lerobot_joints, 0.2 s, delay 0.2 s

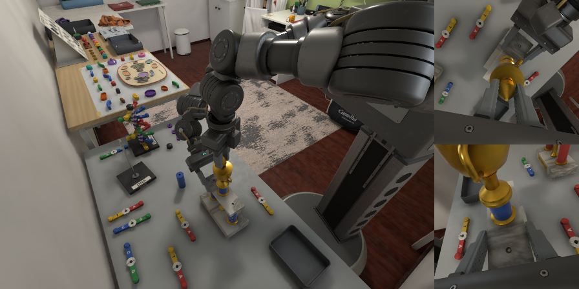R joints 78 20 -105 64 -34 44 43, 576 -33 131, -23 79 -57, 96 28 0, 56. L joints 111 -6 -115 72 -70 28 118, 567 1 283, 0 0 -100, -77 -64 0, 24. Torso joints 757. Camera 687 383 727, -20 -69 -69, -95 30 -3
{"right_j1.pos": 77.5, "right_j2.pos": 20.2, "right_j3.pos": -105.2, "right_j4.pos": 64.4, "right_j5.pos": -33.8, "right_j6.pos": 43.7, "right_j7.pos": 42.5, "right_grip.pos": 51, "left_j1.pos": 111.0, "left_j2.pos": -5.7, "left_j3.pos": -115.0, "left_j4.pos": 72.3, "left_j5.pos": -70.1, "left_j6.pos": 28.0, "left_j7.pos": 118.3, "left_grip.pos": 22, "t1.pos": 757.2}

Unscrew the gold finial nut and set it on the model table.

{"right_j1.pos": 77.5, "right_j2.pos": 20.3, "right_j3.pos": -105.2, "right_j4.pos": 64.7, "right_j5.pos": -33.9, "right_j6.pos": 43.5, "right_j7.pos": 42.6, "right_grip.pos": 37, "left_j1.pos": 109.4, "left_j2.pos": -5.2, "left_j3.pos": -111.0, "left_j4.pos": 70.8, "left_j5.pos": -74.7, "left_j6.pos": 25.5, "left_j7.pos": 163.8, "left_grip.pos": 9, "t1.pos": 757.0}
